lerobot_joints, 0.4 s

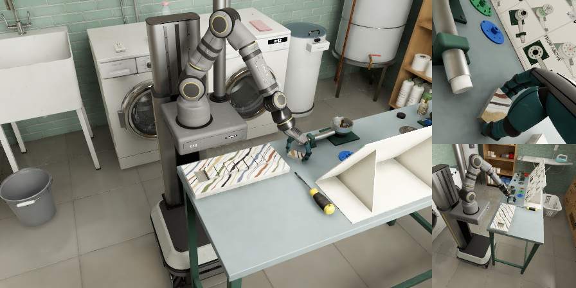R joints -68 20 -27 126 -64 -1 77, 378 288 14, 0 0 -100, 84 54 0, 52, tips 13 6 105, 18 70 105, 3 71 105. Torso joints 538. Base. Camera 1200 -348 823, -74 29 -61, 37 93 -1
{"j1.pos": -67.8, "j2.pos": 20.5, "j3.pos": -26.6, "j4.pos": 126.1, "j5.pos": -64.1, "j6.pos": -1.5, "j7.pos": 77.4, "grip.pos": 65, "thumb_x.pos": 12.6, "thumb_y.pos": 5.6, "thumb_z.pos": 104.6, "index_x.pos": 17.7, "index_y.pos": 70.2, "index_z.pos": 105.3, "middle_x.pos": 3.5, "middle_y.pos": 70.9, "middle_z.pos": 105.5, "t1.pos": 537.8, "forward.pos": 0.0, "left.pos": 0.0, "turn_left.pos": 0.0}

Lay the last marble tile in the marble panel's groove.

{"j1.pos": -57.0, "j2.pos": 17.2, "j3.pos": -15.1, "j4.pos": 126.1, "j5.pos": -64.1, "j6.pos": 2.6, "j7.pos": 74.5, "grip.pos": 45, "thumb_x.pos": 13.6, "thumb_y.pos": 17.3, "thumb_z.pos": 103.6, "index_x.pos": 17.6, "index_y.pos": 62.3, "index_z.pos": 104.3, "middle_x.pos": 3.5, "middle_y.pos": 66.0, "middle_z.pos": 104.4, "t1.pos": 537.8, "forward.pos": 0.0, "left.pos": 0.0, "turn_left.pos": 0.0}
